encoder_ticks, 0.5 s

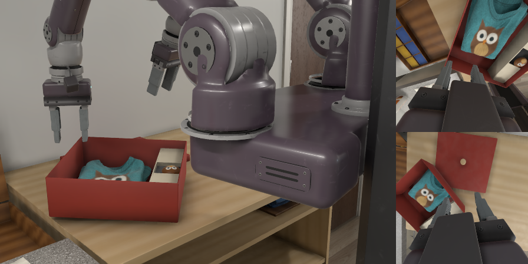R joints -3 31 3 109 10 15 -17, 537 -157 245, 38 6 -92, 19 -98 1, 59. L joints -6 46 0 94 -1 37 -32, 521 141 184, 4 1 -100, -63 -77 -3, 47. Torso joints 877. Base. Camera -289 669 456, 62 -73 -28, -77 -64 -2
2018,2404,2080,3289,2164,2214,1849,59,1977,2571,2050,3121,2037,2471,1679,47,877,0,0,2048

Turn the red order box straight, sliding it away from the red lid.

2018,2403,2080,3289,2165,2214,1848,59,1952,2749,2005,2880,2041,2565,1560,40,877,0,0,2048
